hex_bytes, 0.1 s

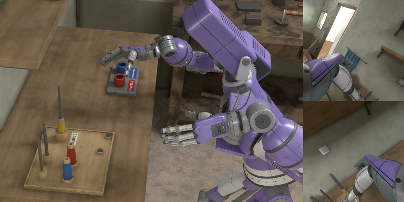R -76 1015 1499, -59 40 -70, -78 -6 62, 96, tips 15 -12 123, 21 106 124, 4 106 125, -13 107 122. L 125 835 978, -76 38 52, 59 7 80, 96, tips 15 12 123, 21 -106 124, 4 -106 125, -13 -107 122. Base. Camera 1291, 4 61 79, 100 -6 0

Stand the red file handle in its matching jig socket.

80080080080080080000080080080080080080080080080080080080080080080080080080000080080080080080080080080080080080080073589E886
